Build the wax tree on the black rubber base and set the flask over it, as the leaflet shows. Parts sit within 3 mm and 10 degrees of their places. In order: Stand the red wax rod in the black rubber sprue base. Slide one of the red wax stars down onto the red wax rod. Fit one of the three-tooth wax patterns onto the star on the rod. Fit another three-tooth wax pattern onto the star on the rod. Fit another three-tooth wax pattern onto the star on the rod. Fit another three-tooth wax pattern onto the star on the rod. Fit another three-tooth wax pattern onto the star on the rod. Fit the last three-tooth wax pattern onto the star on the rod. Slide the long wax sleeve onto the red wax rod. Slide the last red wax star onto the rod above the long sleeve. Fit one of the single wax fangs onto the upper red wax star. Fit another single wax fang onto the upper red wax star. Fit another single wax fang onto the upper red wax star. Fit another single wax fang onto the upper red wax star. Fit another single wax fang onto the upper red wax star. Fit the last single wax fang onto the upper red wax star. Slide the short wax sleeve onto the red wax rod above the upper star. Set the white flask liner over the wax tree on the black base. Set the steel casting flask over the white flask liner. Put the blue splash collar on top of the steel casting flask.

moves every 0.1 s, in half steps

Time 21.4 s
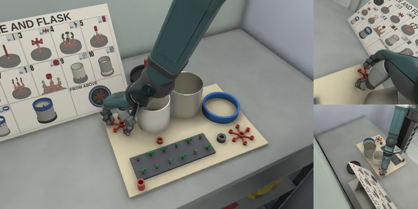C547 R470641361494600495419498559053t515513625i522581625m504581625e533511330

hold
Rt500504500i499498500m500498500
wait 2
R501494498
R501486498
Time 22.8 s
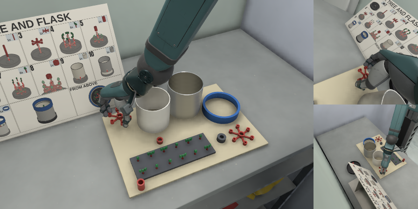C547 R469632363495600494420500560053t515513625i521581625m504581625e535504329

R476452548497508500500
R490446572498512499500
R513444588498516499500
R540446597500518500500
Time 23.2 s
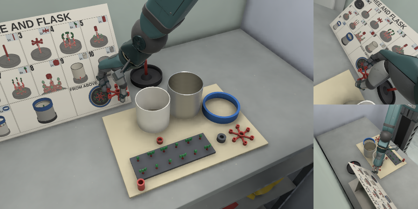C547 R469620378495600493426501567053t515513625i521581625m504581625e540500332

R559452595501516498500
R571462594504516498500
R571474597504516498500
R554490601504516498500
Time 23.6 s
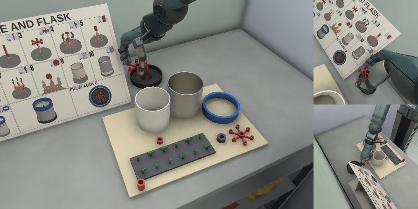C547 R482613398495600496434500575053t515513625i521581625m504581625e548495339

R533502605501514498500
R516514594501510498500
R508520576501506498500
R504524549
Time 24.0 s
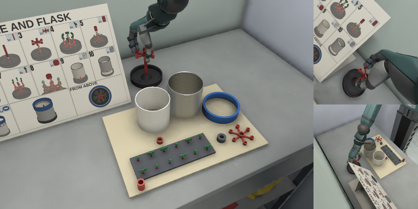C547 R485616414496600496439500579053t515513625i521581625m504581625e551503347

R501524527
R501516511502500501500
Rt499503499i500498500
R502502501500500500500
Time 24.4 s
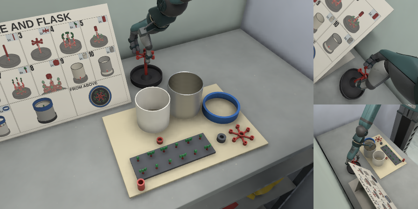C547 R485619418496600497440500580053t515513624i521581625m504581625e551508349

hold
R500500500
R501500498
R501506496504494498500
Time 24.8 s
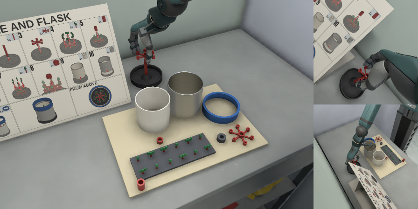C547 R485619418496600497439500579053t515513624i521581625m504581625e551508349

R501512496507488495500
R500514497507490495500
R498512499503494497500
R498512499
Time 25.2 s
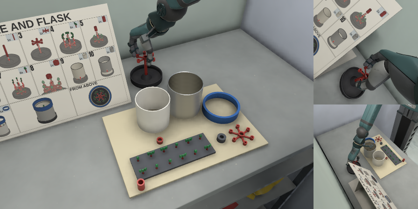C547 R485622417499600500434499575053t515513624i521581625m504581625e550509349

R500516500
R503524500
R502532501
R500538500
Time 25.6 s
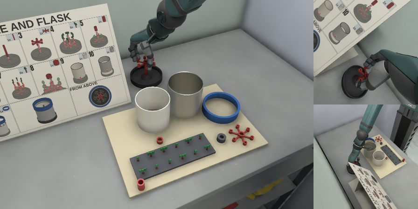C547 R485628417499600500434499575053t515513624i521581625m504581625e550513350

R500542500
R500542500502500501500t501504500
R500538500
R501528498
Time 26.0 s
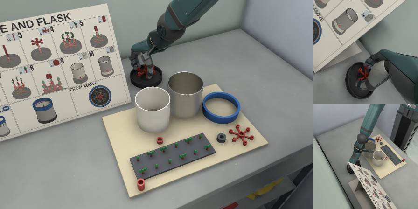C547 R485636417499600501434499575053t515513624i521581625m504581625e549520351

R500516500
hold
hold
hold
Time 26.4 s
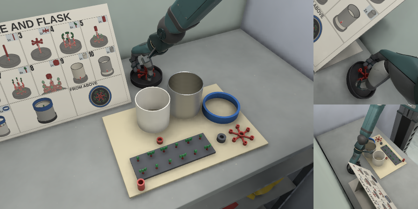C547 R485637417499600501434499575053t515513624i521581625m504581625e548522351

hold
Rt500502500i500499500m500499500
Rt500499500i500499500m500499500
Rt500498500i500502500m500502500
Rt500496500i500505500m500505500
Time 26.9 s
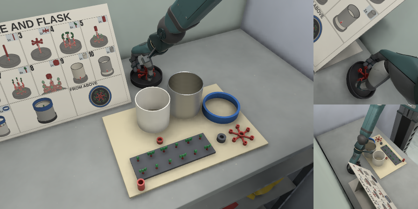C547 R485637417499600501434499575055t515512624i521582625m504582626e548522351

Rt500495500i500506500m500506500
Rm500504500
Rm500501500
hold
R500494500
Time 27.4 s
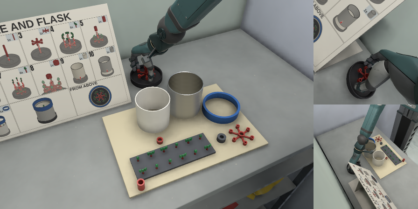C547 R485637417499600501434499575065t515507624i521587625m504587626e548522351

R500484500
R500470500
R500458500
R500446500
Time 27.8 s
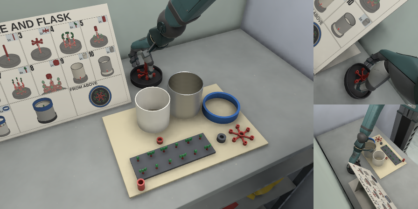C547 R485632417499600501434498575065t515507624i521587625m504587626e549517351

R500440500
R500442500
R500456500
R500472500
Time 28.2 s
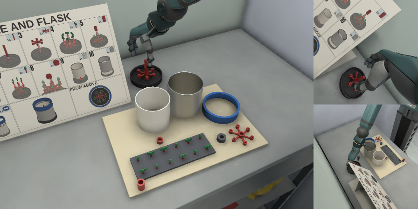C547 R485621417499600501434498575065t515507624i521587625m504587626e550508349

hold
hold
hold
hold
Rt505513500i500487500m500488500
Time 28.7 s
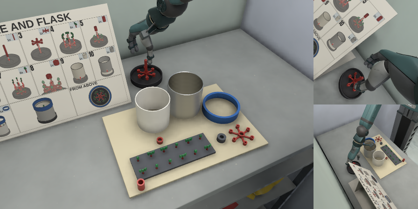C547 R485619417499600501434499575065t515507624i521587625m504587626e551507349

Ri502493502m499492503
Rt505511500i502484498m500484496
Ri501484497m501484495
Ri499484497m501484495
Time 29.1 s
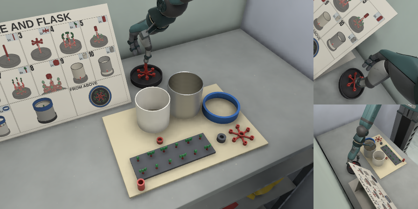C547 R485619417499600501434499575035t520520624i523570624m504570623e551507349

Ri498485495m501486493
Ri498486495m501486493
Ri499486494m500487492
Ri499489496m500488491
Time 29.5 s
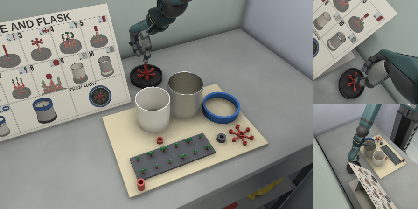C547 R485619417499600501434499575017t521520624i521551619m505552615e551507349

Ri499490496m500488491
Ri499492497m500489490
Rm500490489
R501498498m500491489
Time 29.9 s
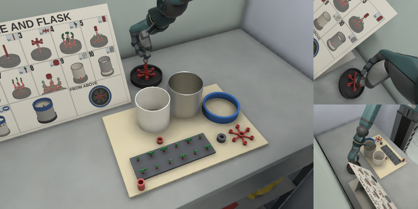C547 R485619417499600501434499575004t521520624i520541615m505538603e551507349

R503486490501492496500i500499499m501492488
R505476478505484488500m501493488
R509476461506470479500m500494489
R513484443509456474500m500497491
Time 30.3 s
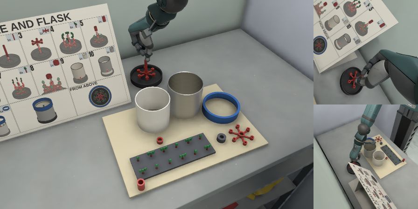C547 R487615413506600504426502567000t521520624i520539614m506529588e551502347

R517492426512442466500m500499493
R523496412513432462500m500501494
R524498404513426462500m500502495
R527498401513424462500m500502495
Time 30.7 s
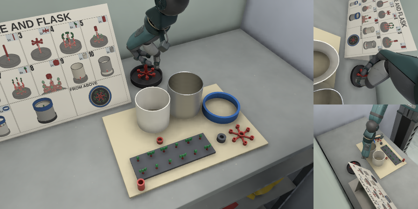C547 R492614396526594522406519528000t521520624i520539614m506528580e550493339

R530496400512422463500m500502495
R533494400511420465500m500502495
R534496401509420466500m500502496
R534502401508418468500m500503496
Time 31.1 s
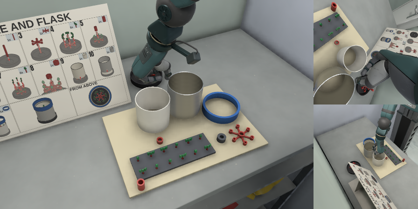C547 R499613377529584546413543477000t521520624i520539614m506531574e549484330

R534508404507418469500m500503496
R538516407506416471500m500503496
R538524412504416473500m500503496
R536532415503416474500m500503496
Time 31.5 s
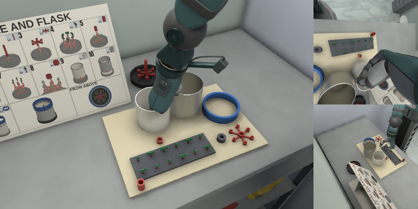C547 R506615358511576564451560437002t521520624i520539614m506535569e548480322

R535538420502416476500m500503497
R534542424501416477500m500503497
R531546430499420479500m500503497
R528550438498424480500m500502498
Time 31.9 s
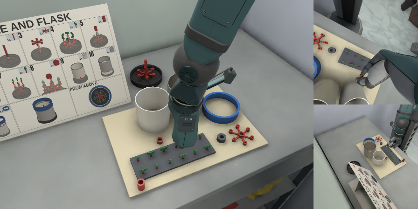C547 R511624342484576563506564424004t521520624i520539614m506539564e543483317

R523550449495436483500
R517548460496448486500
R512542473496466492500
R506534487498482496500
